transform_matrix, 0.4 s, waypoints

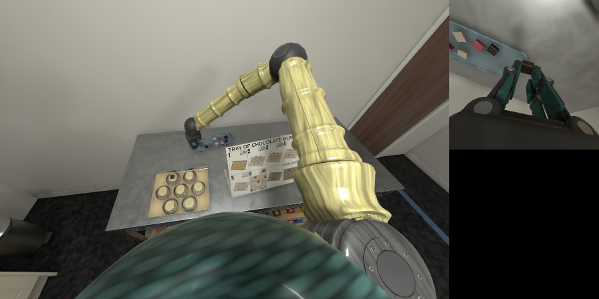R 801 -63 907, 35 5 -94, -12 99 1, 21. Base. Head -20 50. Camera 122 -27 1627, 60 -22 -77, -34 -94 0
matrix: -0.930 -0.122 0.348 0.801 -0.112 0.992 0.049 -0.063 -0.351 0.006 -0.936 0.907; gripper: 0.021
base: 0.000 0.000 0.000
head: -0.349 0.873

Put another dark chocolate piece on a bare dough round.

matrix: -0.930 0.147 0.337 0.678 0.141 0.989 -0.041 -0.004 -0.339 0.010 -0.941 0.905; gripper: 0.018
head: -0.347 0.872
